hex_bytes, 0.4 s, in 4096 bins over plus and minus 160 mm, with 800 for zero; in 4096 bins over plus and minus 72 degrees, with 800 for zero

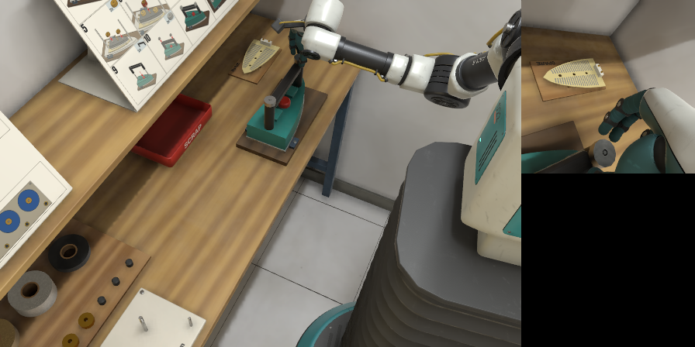R 109 864 1058, 0 100 0, -23 0 97, 36, tips 15 21 124, 23 72 125, 6 72 125, -9 41 64, -22 40 58. Base. Camera 1035, 1 79 61, 100 -1 0

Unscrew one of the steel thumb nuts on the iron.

7F58058068008008079F380080080080080080080080080080080080080B7F3814800800800
